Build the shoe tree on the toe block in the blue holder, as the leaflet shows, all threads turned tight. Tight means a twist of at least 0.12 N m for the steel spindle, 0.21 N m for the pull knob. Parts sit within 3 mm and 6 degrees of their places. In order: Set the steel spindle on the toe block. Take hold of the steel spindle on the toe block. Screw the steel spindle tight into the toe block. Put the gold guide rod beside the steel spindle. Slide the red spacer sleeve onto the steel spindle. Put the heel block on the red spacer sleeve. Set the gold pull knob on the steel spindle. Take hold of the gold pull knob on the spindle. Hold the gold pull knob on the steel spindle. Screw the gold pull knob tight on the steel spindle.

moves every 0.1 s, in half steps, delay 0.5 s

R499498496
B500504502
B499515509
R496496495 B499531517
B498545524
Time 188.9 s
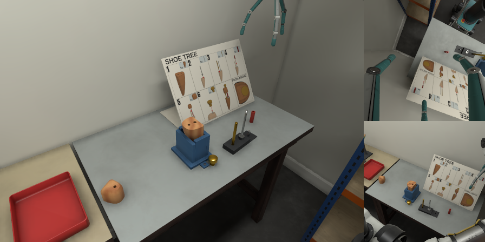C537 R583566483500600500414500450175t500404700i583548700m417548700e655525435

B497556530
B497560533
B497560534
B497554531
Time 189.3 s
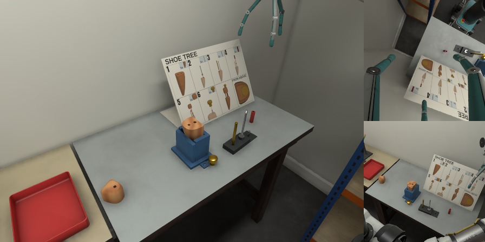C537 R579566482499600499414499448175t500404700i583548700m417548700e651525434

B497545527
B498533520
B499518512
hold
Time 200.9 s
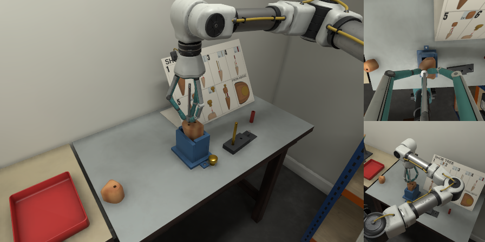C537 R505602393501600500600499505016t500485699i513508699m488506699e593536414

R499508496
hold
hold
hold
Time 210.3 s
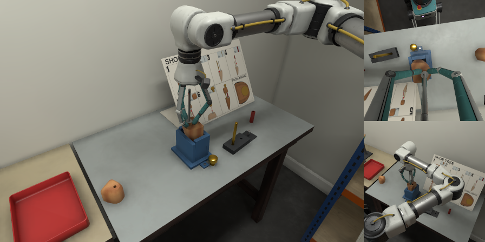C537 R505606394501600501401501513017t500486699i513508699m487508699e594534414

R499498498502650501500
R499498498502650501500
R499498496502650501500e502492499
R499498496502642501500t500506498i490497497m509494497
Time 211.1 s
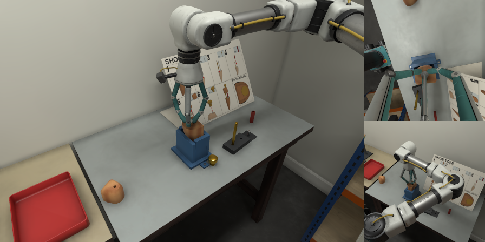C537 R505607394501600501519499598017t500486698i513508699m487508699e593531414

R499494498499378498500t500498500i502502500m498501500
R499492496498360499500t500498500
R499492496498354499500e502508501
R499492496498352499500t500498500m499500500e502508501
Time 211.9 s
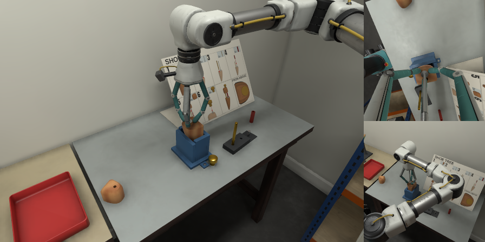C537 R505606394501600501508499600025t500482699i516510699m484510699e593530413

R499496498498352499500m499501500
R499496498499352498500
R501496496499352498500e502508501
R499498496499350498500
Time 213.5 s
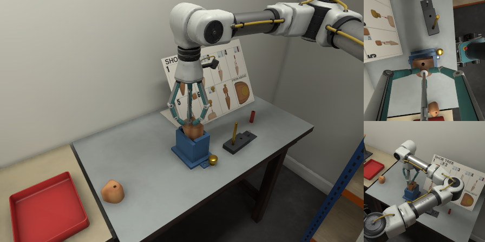C537 R505605394501600501503501400028t500480700i517510699m482511700e593536414

R501500496500350500500t500505500i496498500m504497500
R501500496498358499500t500505500
R501498498499398498500t500505500i496498500m504497500e500502500
Rt500503499i498498499m503499499
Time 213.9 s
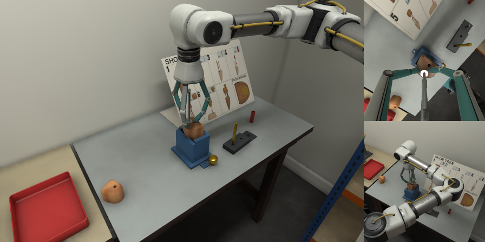C537 R505606394501600500575499434028t500480700i517510699m482511700e593537414

Rt500507497i492494497m510495496
Rt500512495i486491494m516492493
Rt500513495i484490493m517492493
Rm517492494
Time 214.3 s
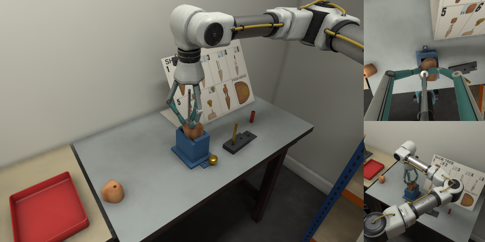C537 R505606394501600501600499507020t500484700i514509699m485508700e593539414

hold
Ri484490493m518492493
R499496496500506500500t500512496i483489493
R499496496501544502500t500513496m519491493
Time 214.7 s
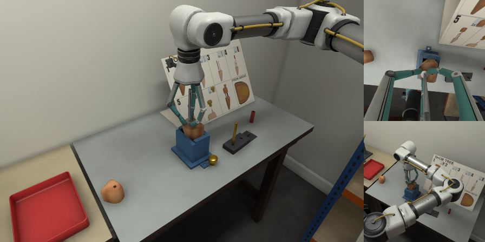C537 R505606394502600501597498523017t500486699i513508699m486507699e593538414

R499496496501588502500
R499496498501624502500e504496501
R499496498502640501500
R499498498502646501500t500508498i486495496m511492496
R499498496502648501500i486496496
R499498496502650501500i485496495e502492499
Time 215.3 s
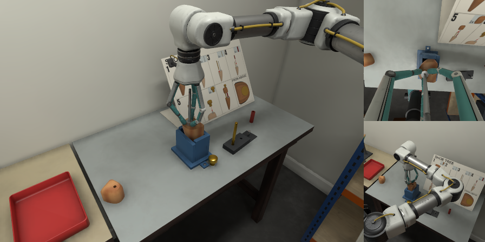C537 R505606394501600501599499512016t500486699i513508699m487508699e593538414

R501498496501650502500
R501498496502650501500
R501498498502648501500
R499498498502648501500e504494501
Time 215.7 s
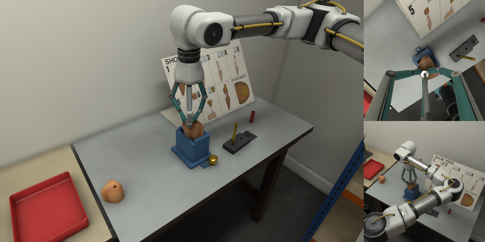C537 R505606394501600501581500441017t500486699i514507699m488509699e593538414

R499498498501648502500i485496495m511491495
R499496498501650502500
R499498496501650502500e502492499
R499498496502650501500
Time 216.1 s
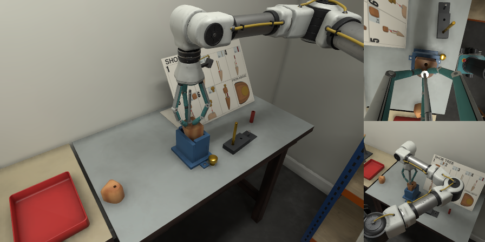C537 R505606394501600501512501401017t500486699i514507699m487508699e593537414

R499498496502650501500
R499498496502650501500
R499496498501648502500t500510497m514494495e502494499
R499496498501648502500i486494495
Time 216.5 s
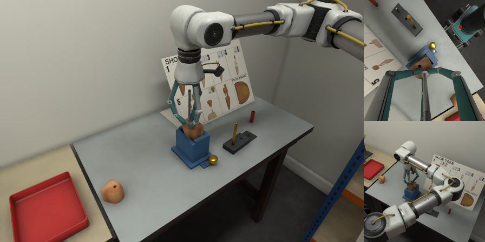C537 R505606394501600501437501423017t500486699i513508699m487507699e593536414

R499496496501648502500t500510496m515493494
R501498496502650501500t500510496i485493494m515492494e502492499
R501498496502650501500m516492494
R501496496502650501500t500510497i484493494e504488499
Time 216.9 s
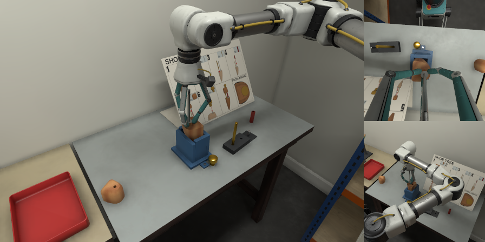C537 R505606394501600501400501493017t500486699i512508699m486506699e593535414

R499496498502650501500
R499496498502650501500t500511496i483492493m517491493
R499498498502648501500e502490499
R499498498502648501500
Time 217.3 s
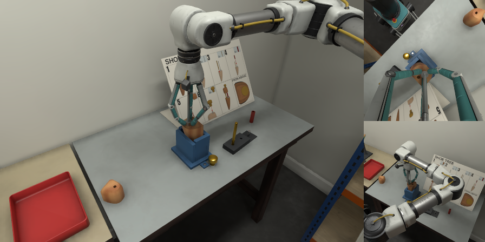C537 R505606394501600501426500568017t500486699i512509699m486507699e593533414

R501498498502642501500t500508497i487494495m513493495
R501496496501602502500t500503500i496498499m504498499
R501496496501550502500t500499500i501500500m499500500
R501496496500478500500t500499500i501501500m499501500
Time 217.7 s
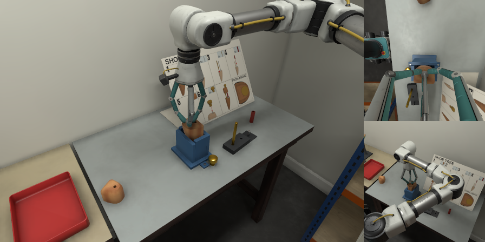C537 R505606394501600501499499600017t500486698i512509699m487507699e593532414

R499494496500418500500t500498500i501501500m498501500e504502501
R499494498499378498500t500498500i501501500m498501500
R499494498499360498500i501501500
R499494498499354498500
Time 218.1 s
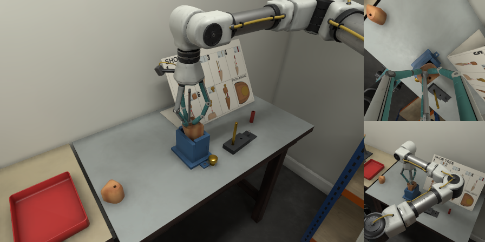C537 R505606394501600501563498578018t500486699i514508699m486508699e593530413

R499494498498352499500t500498500i501500500m499500500e502508501
R499494498498350499500t500498500i501500500
R499494496498350499500t500498500i502500500m499501500
R499496496499350498500e502508501
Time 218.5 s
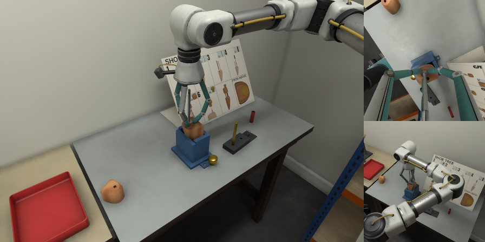C537 R505606394501600501528499596023t500483699i515510699m484509699e593530413

R499498496499352498500
R501498496499352498500t500499500
R501498496499352498500
R501498498499350498500e502510501
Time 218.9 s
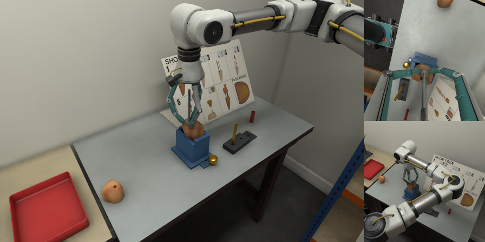C537 R505605394501600501449500586026t500481699i516510699m483509699e593532414

R499498498499350498500
R499498498498350499500
R499498496498352499500e500506500
R499498498499352498500
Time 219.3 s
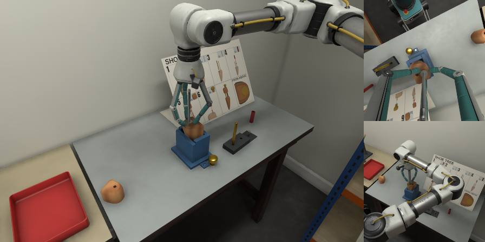C537 R505605394501600501403501523028t500480699i518510699m482510699e593533414

R499498496499352498500
R499498496499350498500
R499498496499350498500e502510501
R499498498499350498500
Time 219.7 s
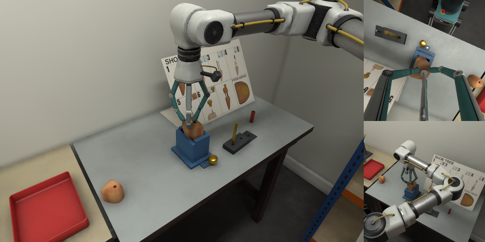C537 R505605394501600501417501444028t500480699i518510699m482510699e593535414

R501500498499350498500
R499502498499352498500e502508501
R499502498498352499500
R499502496498352499500
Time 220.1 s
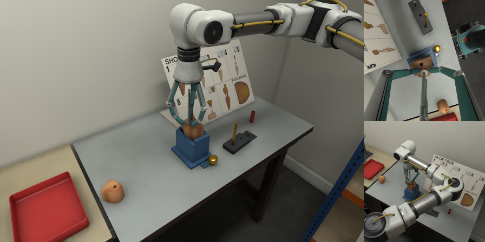C537 R505605394501600501483501401028t500480699i518510699m482510699e593536414

R499502496498350499500t500501500i498499500m502499500e500508500
R499502496499350498500t500503500i496498500m504497500
R499500498499358498500
R501498498500398500500t500503500i496497500m504498500
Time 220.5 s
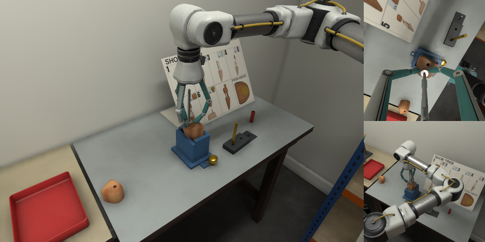C537 R505606394501600501560500420028t500480699i518510699m482510699e593537414

Rt500503501i500499500m503498500
Rt500503501m501500500
Rt500500501i499498499
Rt500505498i491494497m508496497
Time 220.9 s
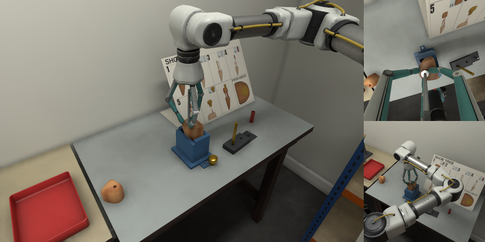C537 R505606394501600501599499489023t500482699i516509699m485509699e593538414

Rt500509495i484491494m515492494
Rt500512495i482490493m518491493
R499498496
hold
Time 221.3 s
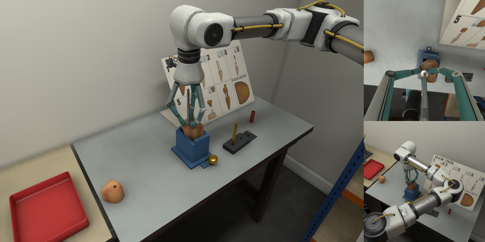C537 R505606394501600501597499523020t500484700i515509700m486507700e593539414

Ri482490493m517491493
R499496496500524500500t500512496
R499496498500568500500m518491493e504494501
R499496498501608502500i481489493m518490493
R499498498502634501500
R499498498502644501500t500513496i480490492
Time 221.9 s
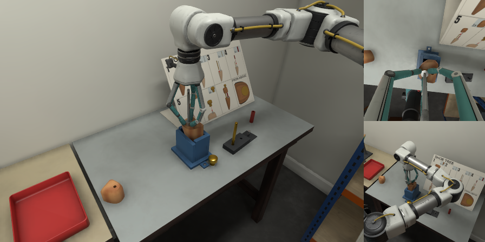C537 R505606394501600501597499523017t500485698i513508699m488507699e593539414

R499498498502648501500e502492499
R501498498502648501500
R501498498502650501500
R501498498501650502500
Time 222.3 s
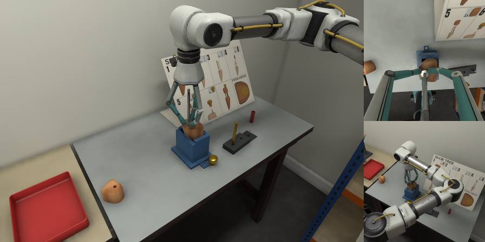C537 R505606394501600501600499496017t500485698i514508699m488507699e593539414

R501498498501650502500e502494499
R501498498501650502500
R501498496502648501500i480491493m518489493
R501498496502648501500
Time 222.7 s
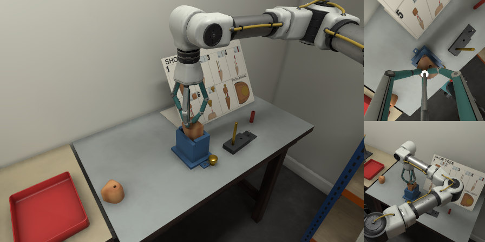C537 R505606394501600501567500426016t500485698i513508699m488507699e593538414

R501498496502648501500e502490499
R501498498502650501500
R501498496502650501500
R501498496501650502500
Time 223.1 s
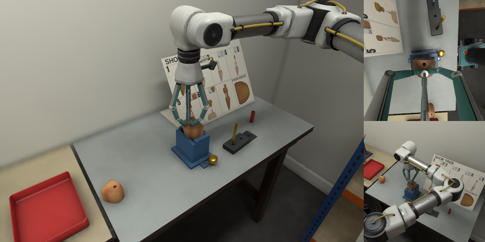C537 R505606394501600501492501400016t500485698i513508699m488507699e593537414

R501498496501650502500e504496501
R501498496501650502500
R501498496502650501500
R499498496502648501500e502492499
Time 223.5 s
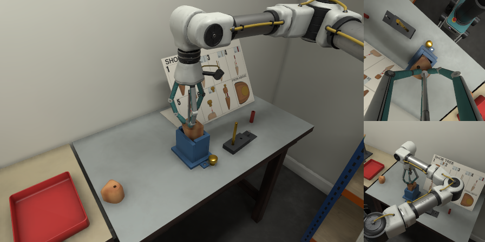C537 R505606394501600501422502437016t500485698i513508699m488507699e593536414

R499498496502648501500
R499498496501648502500
R499498496501650502500e502492499
R499498496501650502500i481491493m520489492
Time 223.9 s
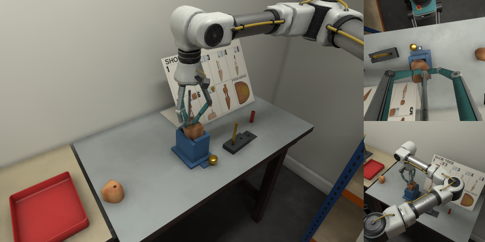C537 R505607394501600501401501514016t500485698i513508699m488507699e594535414

R497498497502650501500
R497498497502650501500e502492499
R497498497502650501500
R497498497501624502500t500506498i490495497m510494496
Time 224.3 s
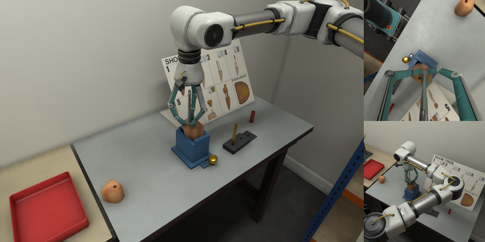C537 R505607394501600501442500581016t500485698i512508699m487507699e593534414

R499498496501580502500t500499500i500499500m500499500
R499496496500514500500i501500500m499500500
R499496496500444500500t500498500i501501500m499500500e504502501
R499494496499394498500t500498500i501501500m499500500
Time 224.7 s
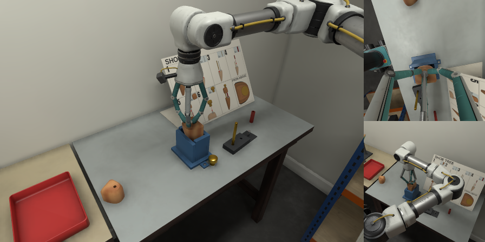C537 R505607394501600501519499598016t500486698i512509699m487507699e593532414

R499494498499366498500t500497500i502501500m498501500
R501492498499356498500t500499500i501500499e502508501
R499494498499352498500e502510501
R499494498498352499500t500499501i501500500m498501500
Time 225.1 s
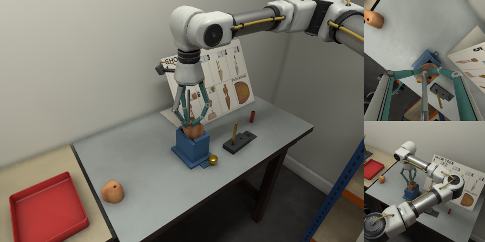C537 R505606394501600501565499576020t500485698i514509700m486508700e593531414

R499494496498352499500e502508501
R501496498498352499500t500498501
R501498498499350498500i501499500
R501498498499350498500t500499500e502510501
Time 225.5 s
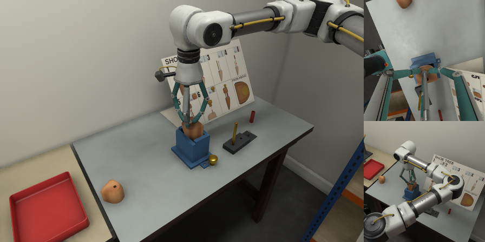C537 R505606394501600501508499600024t500482698i516511700m484509700e593532414

R499498496499350498500
R499498496499352498500
R499498496499352498500e500506500
R499498498498352499500
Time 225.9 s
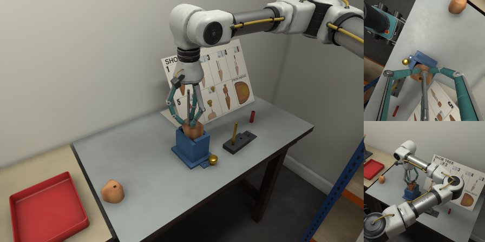C537 R505605394501600501433500575027t500481699i517511699m482510700e593533414

R499498498498350499500
R501498498499350498500
R501498498499350498500e502510501
R501496498499350498500
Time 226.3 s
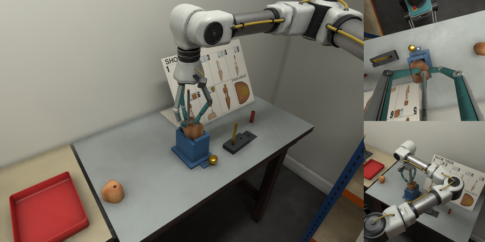C537 R505605394501600501400501503028t500480699i517510699m482510700e593535414

R499496496499352498500
R499498496499352498500e500506500
R499500496499352498500
R499502498499350498500
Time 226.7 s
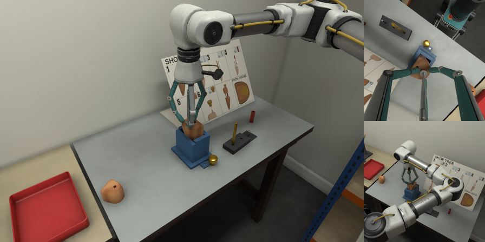C537 R505606394501600501429501429028t500480699i517510699m482510700e593536414

R499502498498350499500e500508500
R499504498498350499500
R499502496498352499500
R501502496499352498500t500505500i496498500m505497500e507508502
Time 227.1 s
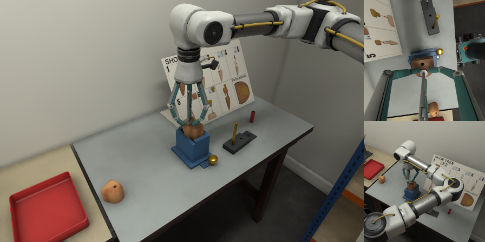C537 R505605394501600501503501400028t500480699i517510699m482510700e593537414

R501500498499350498500
R501500498499376498500t500505500i496498500m505497500
R499498498500420500500t500502499i497498499m504498499
Rt500507497i490493496m511495496
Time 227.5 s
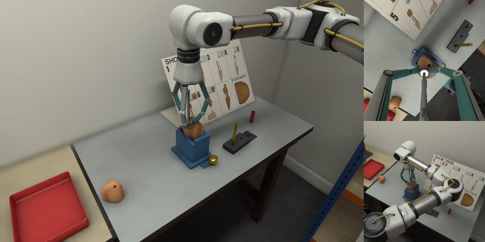C537 R505606394501600501575499434028t500480699i517510699m482510700e593538414

Rt500513495i484489493m518492492
Rt500514495i482488492m520491491
R499496496500500500500m519492492
Rt500512496
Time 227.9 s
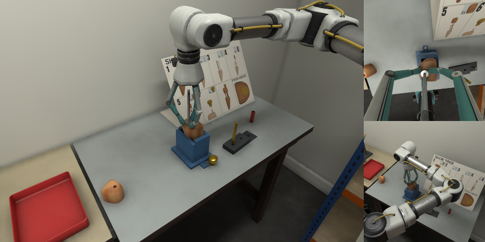C537 R505607394501600501600498507020t500484700i515509700m486507700e593539414

Ri483488492
hold
hold
hold
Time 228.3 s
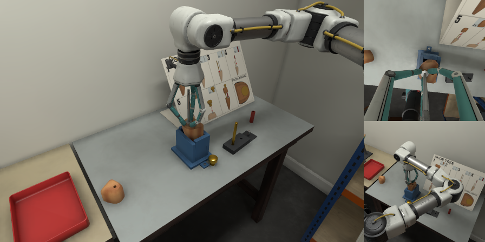C537 R505607394501600501597499523016t500486698i513509699m487506699e593540414

hold
hold
R499496496500542500500t500516494i477485489m523490490
R499496498501584502500t500517494i476484489m525489489e502494499
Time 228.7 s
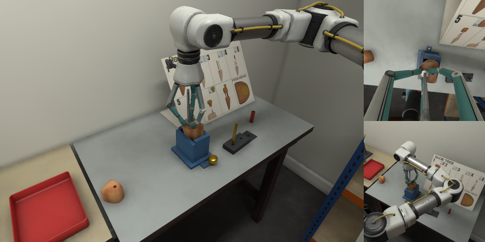C537 R505607394501600501597499523016t500486698i513509699m488506699e593540414

R499496498501618502500
R499496498502632501500i474485488
R501496498502636501500i474487489m522487490
R500496500502638501500e504494501
R502496499502638501500
R502498499501640502500
